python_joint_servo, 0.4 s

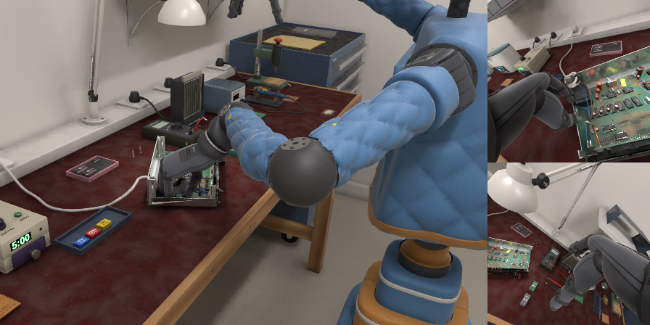R joints 118 10 -74 91 -104 103 -102, 498 19 375, 0 0 -100, 100 0 0, 96, tips 17 -13 122, 29 106 124, 6 107 125, -18 107 121. L joints 62 67 -73 122 34 -76 104, 512 333 42, 16 -20 -97, -78 -63 1, 13, tips 17 -25 124, 25 -65 125, 6 -44 75, -13 -40 67. Torso joints 345. Camera 31 1116 546, 36 -83 -42, -90 -42 7
right.servo_j([2.063, 0.171, -1.299, 1.587, -1.824, 1.796, -1.789])
right.gripper.move(0.096)
right.move_thumb(0.017, -0.013, 0.122)
right.move_index(0.029, 0.106, 0.124)
right.move_middle(0.006, 0.107, 0.125)
right.move_ring(-0.018, 0.107, 0.121)
left.servo_j([1.087, 1.176, -1.266, 2.124, 0.585, -1.319, 1.815])
left.gripper.move(0.013)
left.move_thumb(0.017, -0.025, 0.124)
left.move_index(0.025, -0.065, 0.125)
left.move_middle(0.006, -0.044, 0.075)
left.move_ring(-0.013, -0.040, 0.067)
torso.move(0.345)

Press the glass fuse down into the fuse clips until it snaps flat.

right.servo_j([2.061, 0.172, -1.300, 1.587, -1.825, 1.794, -1.790])
left.servo_j([1.195, 1.097, -1.247, 2.138, 0.694, -1.567, 1.909])
left.gripper.move(0.050)
left.move_thumb(0.017, 0.000, 0.124)
left.move_index(0.027, -0.093, 0.125)
left.move_middle(0.006, -0.044, 0.074)
